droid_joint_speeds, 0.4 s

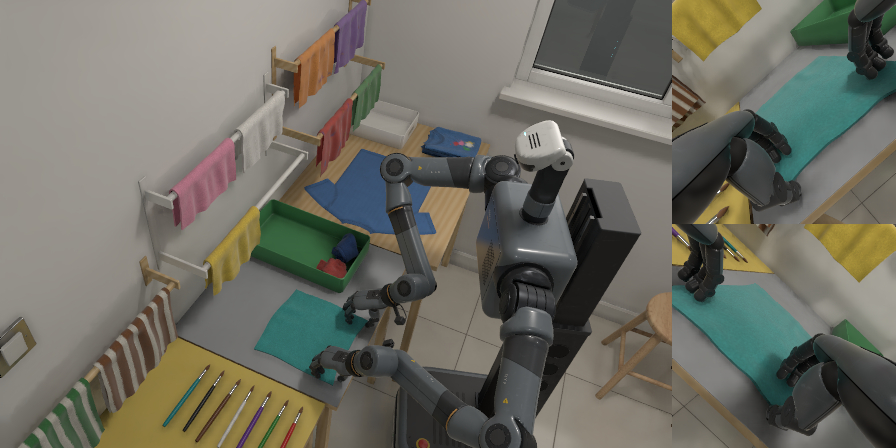R joints 77 29 -112 121 25 -89 134, 425 31 21, 10 -2 -100, 98 -15 10, 36, tips 17 21 124, 26 73 125, 6 73 125, -15 73 121. L joints 7 73 -46 125 21 -36 47, 483 213 21, 9 -4 -99, -90 42 -10, 35, tips 17 -21 124, 26 -73 125, 6 -73 124, -15 -73 121. Torso joints 617. Base. Camera 465 1039 1346, 4 -73 -68, -99 -12 7

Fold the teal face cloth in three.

[-0.01, -0.01, -0.01, -0.02, -0.01, 0.01, 0.00, 0.63, 0.000, 0.000, 0.000, 0.000, 0.000, 0.000, 0.000, 0.000, 0.000, 0.000, 0.000, 0.000, 0.00, -0.02, -0.01, -0.02, -0.01, 0.01, -0.01, 0.63, 0.000, 0.000, 0.000, 0.000, 0.000, 0.000, 0.000, 0.000, 0.000, 0.000, 0.000, 0.000, 0.000, 0.000, 0.000, 0.000]
